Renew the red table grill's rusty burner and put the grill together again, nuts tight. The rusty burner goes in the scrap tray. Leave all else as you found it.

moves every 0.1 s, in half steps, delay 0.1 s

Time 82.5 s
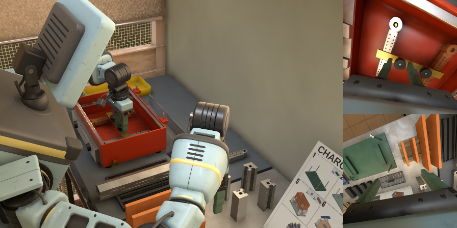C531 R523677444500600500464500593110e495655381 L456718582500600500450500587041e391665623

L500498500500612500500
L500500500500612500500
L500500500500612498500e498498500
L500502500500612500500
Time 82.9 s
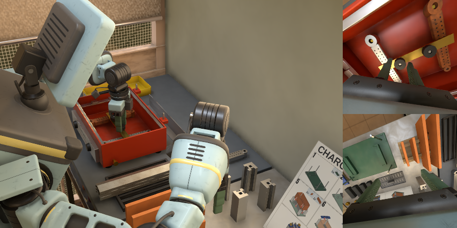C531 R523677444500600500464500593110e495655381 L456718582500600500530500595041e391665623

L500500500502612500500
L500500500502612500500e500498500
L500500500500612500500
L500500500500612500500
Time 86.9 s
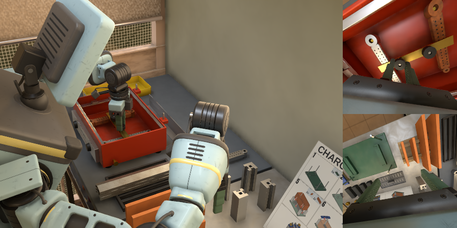C531 R523677444500600500464500593110e495655381 L456718582499600500507500600027e391664623

L502500500500386498500
L502500500502388498500
L502500500502388498500
L502500500502388498500e500496500
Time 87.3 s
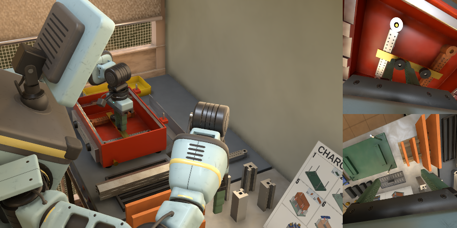C531 R523677444500600500464500593110e495655381 L456718582499600500431500573027e391664623

L502500500502388500500
L500500500502388500500
L500500502502386500500e500494500
L500500500502402500500
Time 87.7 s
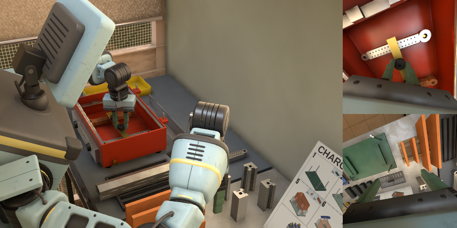C531 R523677444500600500464500593110e495655381 L456718582500600500400500498027e391664623

L500500500502428500500
L500500500502458500500
L500500500502482500500
hold
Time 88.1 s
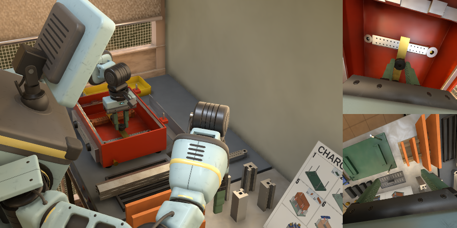C531 R523677444500600500464500593110e495655381 L456718582500600500411500454027e391664623

hold
L500500500500500500514
hold
hold
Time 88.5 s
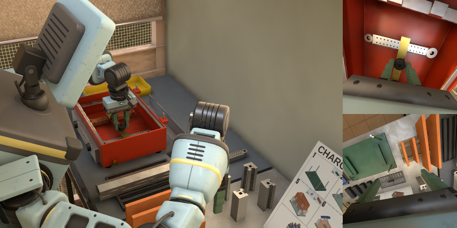C531 R523677444500600500464500593110e495655381 L456718582500600499412500453039e391664623

hold
L500500500502504500500
L500500500502520500500
L500500500500540500500
L500500500500570500500
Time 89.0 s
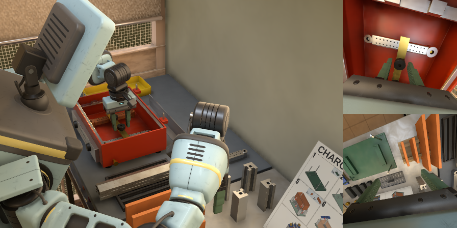C531 R523677444500600500464500593110e495655381 L456718582500600500409501459041e391664623

L500500502500596500500
L500500502500610500500e500498500
L500500500500612500500
L500498500502612500500
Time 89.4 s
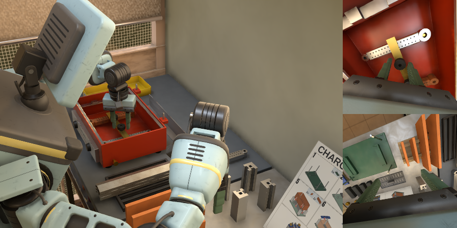C531 R523677444500600500464500593110e495655382 L456718582500600500402500522041e391664623

L500498500502612500500e500496500
L500500500500612500500
L500500500500612500500
L500502500500612502500
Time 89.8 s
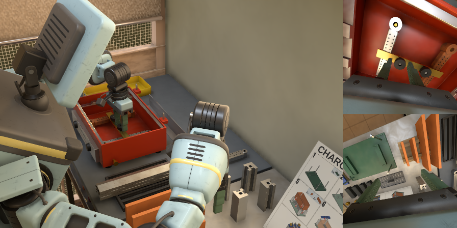C531 R523677444500600500464500593110e495655382 L456717582501600500450500587041e391664623

L500500500500614500500e500496500
L500500500500614500500
L500500500502612500500
L500502500502610500500
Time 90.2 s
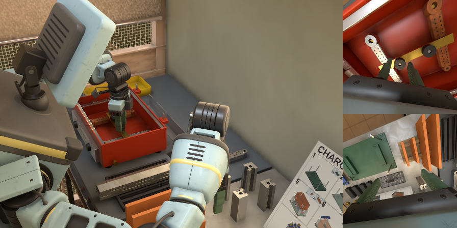C531 R523677444500600500464500593110e495655382 L456718582500600500531500595041e391664623

L500500500500612500500e500498500
L500498500500612500500
L500498500500612500500
L500500500500612500500e500498500
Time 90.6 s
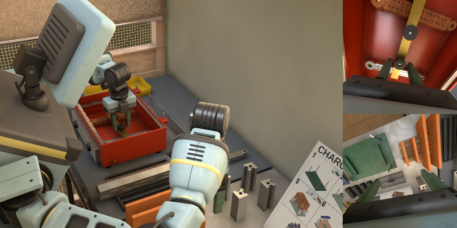C531 R523677444500600500464500593110e495655382 L456718582500600500591500542041e391664623

L500502500500612500500
L500500500500612500500
L500500500502614500500
L500500500502612500500e500496500
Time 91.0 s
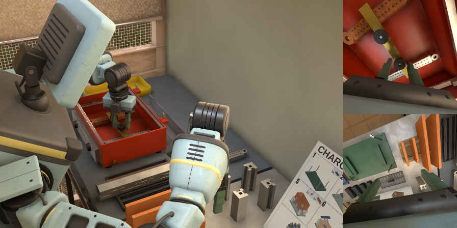C531 R523677444500600500464500593110e495655382 L456718582500600500592500462041e391665623

L500500500500612500500
L500500500500612500500
L500502500500608500500
L500500500500584500500
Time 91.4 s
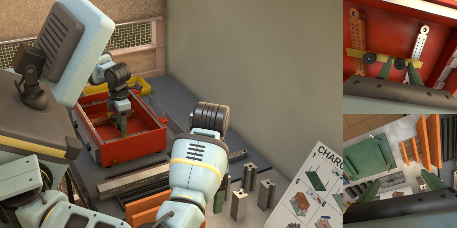C531 R523677444500600500464500593110e495655381 L456718582500600501534500406041e391665623

L500500500500558500500e500494500
L500500500500530500500
hold
hold
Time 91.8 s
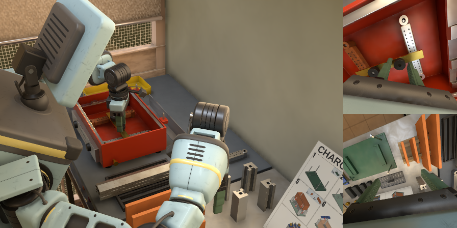C531 R523677444500600500464500593110e495655381 L456718582500600500488500401041e391664623

L500500500500500500460
hold
hold
hold
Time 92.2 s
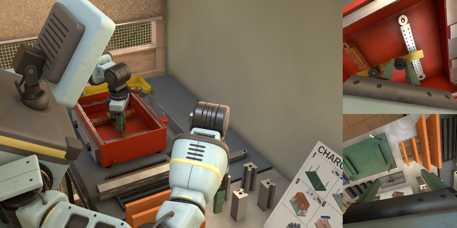C531 R523677444500600500464500593110e495655381 L456718582500600500488500401029e391664623

L500498500500496500500
L500498500500480500500
L500498500500460500500
L500498500500430500500
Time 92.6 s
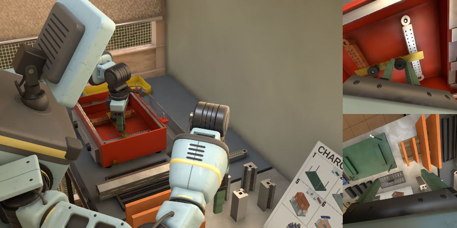C531 R523677444500600500464500593110e495655381 L456718582500600501498501400028e391665623

L500498500500402500500
L500498500500390500500e500496500
L500498500500388500500
L500498500500388500500
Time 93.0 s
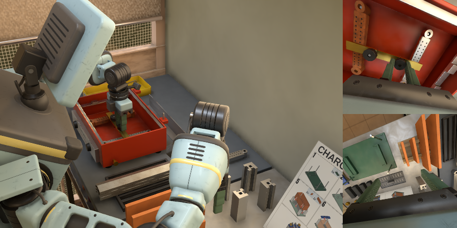C531 R523677444500600500464500593110e495655381 L456718582500600501563501423028e391665623

L500498500500388498500e498498500
L500498500500388498500
L500498500500388498500
L500498500500386498500e498498500
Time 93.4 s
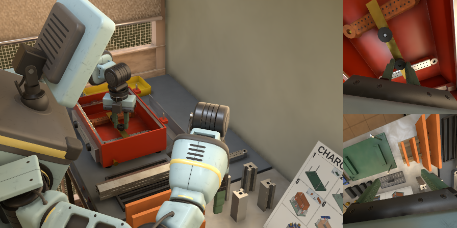C531 R523677444500600500464500593110e495655381 L456718582500600500600500494028e391665623

L500498500500386500500
L500498500500388500500
L500498500500388498500e496494501
L500498500500388498500
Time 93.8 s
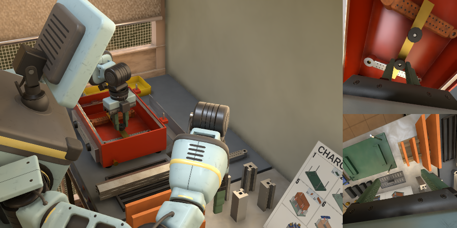C531 R523677444500600500464500593110e495655382 L456718582500600500571500570028e391665623

L502498500500388500500
L502498500500388500500
L502498500500388498500e498496500
L500498500500386500500
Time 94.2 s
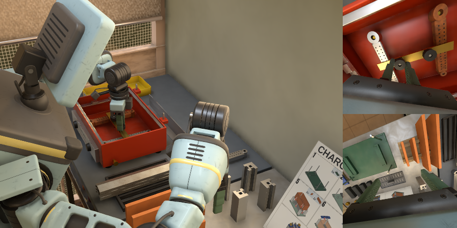C531 R523677444500600500464500593110e495655381 L456718582500600500497500600028e391665623

L500498500500388500500
L500498500500388500500
L500498500500388500500e500496500
L500498500500386500500
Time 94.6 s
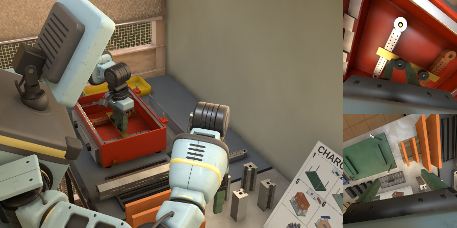C531 R523677444500600500464500593110e495655381 L456718582500600500424500565028e391665623

L500498500500388500500
L500498500500388500500
L500498500500392500500e500492500
L500498500500414500500
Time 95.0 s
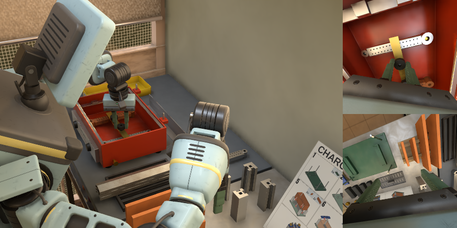C531 R523677444500600500464500593110e495655381 L456718582500600500401500489028e391665623

L500498500500442500500
L500494500500470500500
L500490500
hold
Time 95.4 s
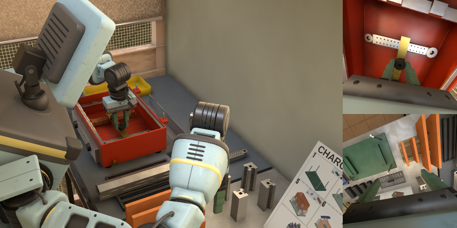C531 R523677444500600500464500593110e495655381 L456718582500600500411500454028e391664623

hold
L500490500500500500512
hold
hold
hold
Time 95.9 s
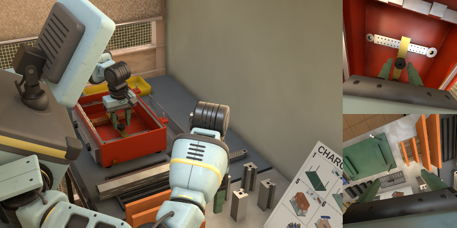C531 R523677444500600500464500593110e495655381 L456716582501600500412501453040e391663623

L500502500500510500500
L500502500500528500500
L498502500500556500500
L500502500500586502500
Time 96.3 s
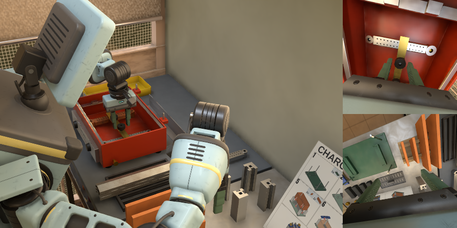C531 R523677444500600500464500593110e495655381 L456716582501600500408501462040e391663623

L500500500500604500500e500496500
L500500500500610500500
L500500500500612500500
L500502500500614500500
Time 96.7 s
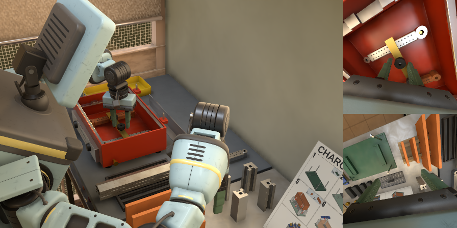C531 R523677444500600500464500593110e495655381 L456716582500600500405500531040e391663623

L500502500500612500500e500502500
L500502500502612500500
L500500500502612500500
L500500500500612500500e500496500
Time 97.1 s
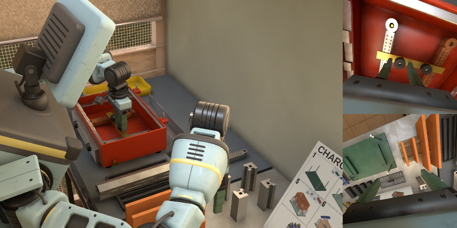C531 R523677444500600500464500593110e495655381 L456717582500600500460500591040e391664623

L500500500500612500500
L500502500500612500500
L500502500500612500500
L500502500500612500500e500498500
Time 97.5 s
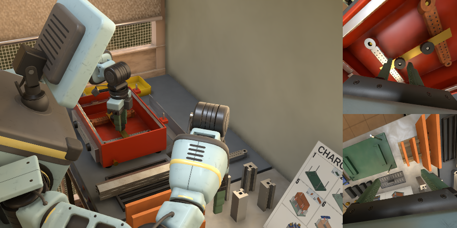C531 R523677444500600500464500593110e495655382 L456717582500600500540500592040e391664623

L500500500502612500500
L500500500502612500500
L500500500500614500500
L500502500500612500500e498498500
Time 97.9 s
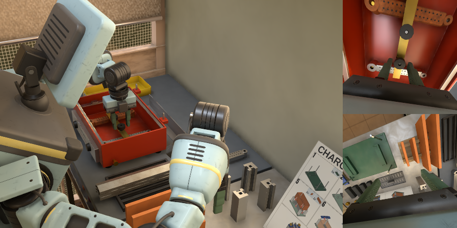C531 R523677444500600500464500593110e495655382 L456717582500600501595500533040e391665623

L500502500500612500500
L500500500500612500500
L500502500500612500500
L500500500500612500500e502498500
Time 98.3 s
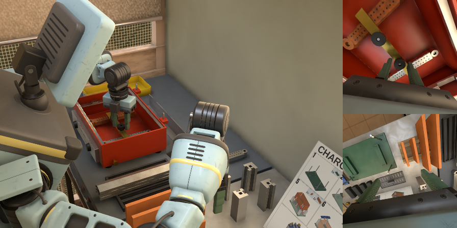C531 R523677444500600500464500593110e495655381 L456717582500600500588500452040e391665623

L500500500502612500500
L500500500502612500500
L500500500500598500500e498498500
L500502500500572500500
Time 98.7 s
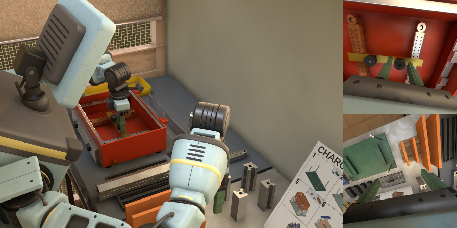C531 R523677444500600500464500593110e495655382 L456717582500600501524501403040e391665623

L500500500500542500500
L500502500500518500500
hold
L500500500
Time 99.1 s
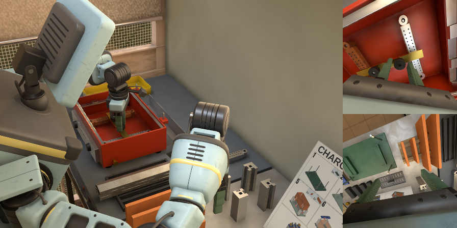C531 R523677444500600500464500593110e495655381 L456718582500600501488501401040e391665623

L500500500500500500460
hold
L500500500
hold
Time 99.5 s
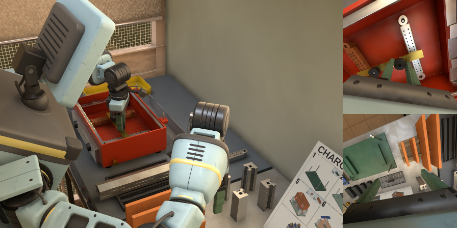C531 R523677444500600500464500593110e495655381 L456718582500600501488501401030e391665623

L500500500500488500500
L500500500500472500500
L500500500500446500500
L500500500498414500500e500498500
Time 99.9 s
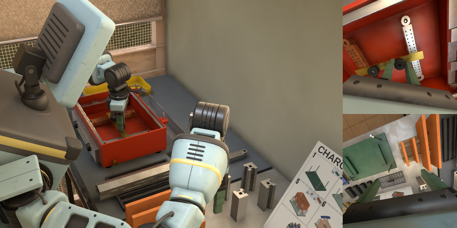C531 R523677444500600500464500593110e495655381 L456718582500600501497501400029e391665623

L500500500498394500500
L500500500500390500500
L500500500500388500500e500498500
L500500500498388498500
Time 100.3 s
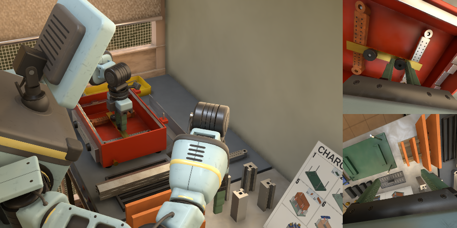C531 R523677444500600500464500593110e495655382 L456718582500600501563501422029e391665623

L500500500500386498500
L500500498500386498500e498496500
L500500498500388498500
L500500498500388498500
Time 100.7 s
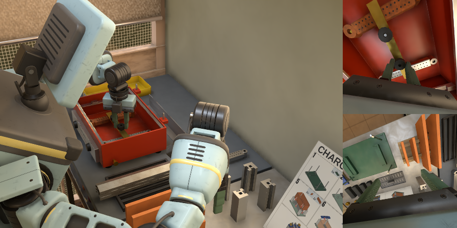C531 R523677444500600500464500593110e495655381 L456717582500600501600500495029e391665623

L500500500500388498500e498498500
L500500500500388498500
L502500500500388498500
L502500500500388498500
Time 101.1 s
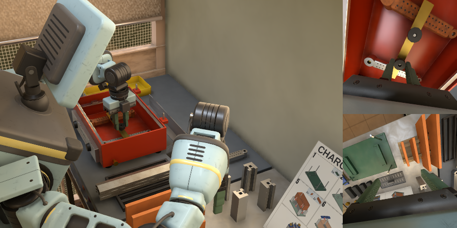C531 R523678444500600500464500593110e495655382 L456717582499600500572500570029e391664623

L502500500500388498500e498498500
L502500500500386498500
L502500500500388500500
L502500500500388500500e500496500
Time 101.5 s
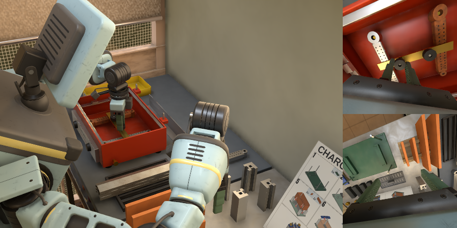C531 R523677444500600500464500593110e495655382 L456717582500600500497500600029e391665623

L502500500502388500500
L502500500502386500500
L500500500502388500500
L500500500502388500500e500492500
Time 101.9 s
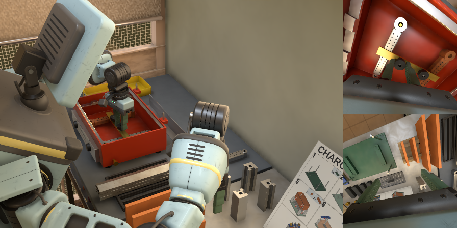C531 R523677444500600500464500593110e495655382 L456717582500600500424500565029e391664623

L500500500500388500500
L500500500500386500500
L500500500500402500500
L500500500500430500500
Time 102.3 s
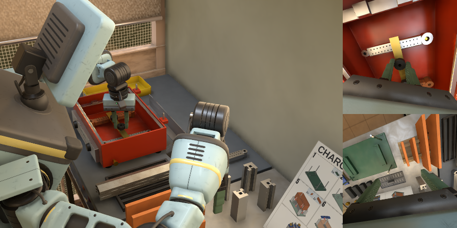C531 R523677444500600500464500593110e495655381 L456717582500600500401500488029e391664623

L500496500500458500500
L500492500500482500500
L500490500
hold
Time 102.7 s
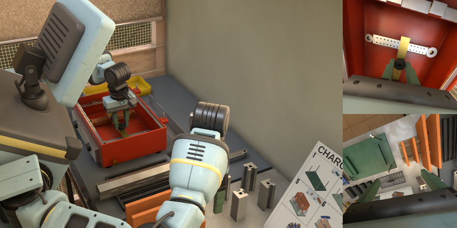C531 R523677444500600500464500593110e495655381 L456717582500600500411500454029e391664623

hold
L500490500500500500512
hold
hold
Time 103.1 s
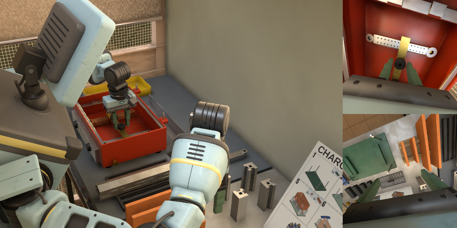C531 R523677444500600500464500593110e495655381 L456716582501600500411501454041e391664623

hold
L500502500500510502500
L500502500500528500500
L500502500500554500500e500494500
